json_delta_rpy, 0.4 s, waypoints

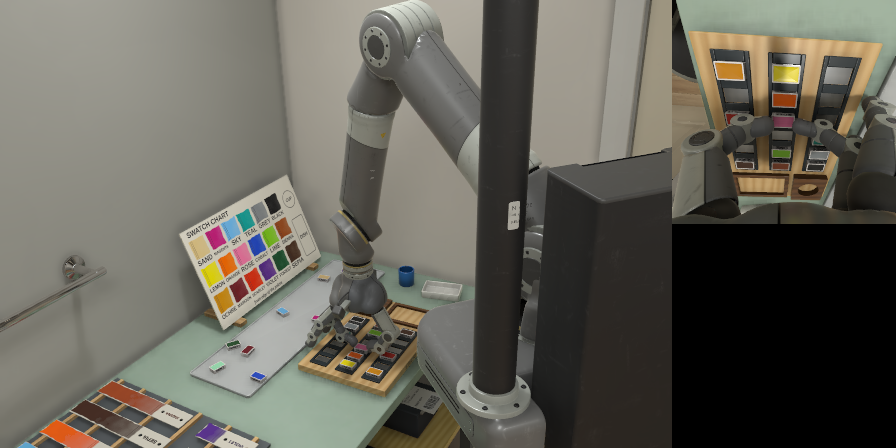R 457 170 30, 0 0 -100, 72 69 0, 22, tips 0 -25 158, 30 107 170, 0 21 160, -30 106 170. Base. Camera -659 500 843, 88 -23 -41, -28 -96 -6

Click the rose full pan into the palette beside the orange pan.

{"arm": {"position": {"x": 0.4, "y": 0.4, "z": -13.9}, "grip": 0.05, "thumb": {"thumb_x": 0.0, "thumb_y": 15.6, "thumb_z": -8.4}, "index": {"index_x": 0.0, "index_y": -7.0, "index_z": 4.1}, "middle": {"middle_x": 0.0, "middle_y": -25.1, "middle_z": -13.6}, "ring": {"ring_x": 0.0, "ring_y": -6.8, "ring_z": 4.1}}}
